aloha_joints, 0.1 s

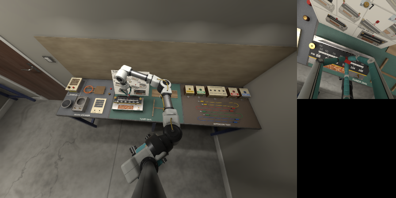R joints 79 37 -70 79 -101 101 -4, 593 -166 170, -2 0 -100, -73 -69 1, 11, tips 0 -11 198, 10 6 199, -11 7 199. Torso joints 435. Base. Head -35 62. Camera 36 -45 1079, 38 -26 -89, -57 -82 0
[1.371, 0.646, -1.226, 1.373, -1.771, 1.764, -0.078, 0.06, 0.000, -0.011, 0.198, 0.010, 0.006, 0.199, -0.011, 0.007, 0.199, 0.435, 0.000, 0.000, 0.000, -0.606, 1.084]

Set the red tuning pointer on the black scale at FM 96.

[1.376, 0.562, -1.251, 1.244, -1.809, 1.714, -0.271, 0.00, 0.000, -0.008, 0.198, 0.000, 0.003, 0.195, -0.002, 0.004, 0.196, 0.435, 0.000, 0.000, 0.000, -0.603, 1.085]
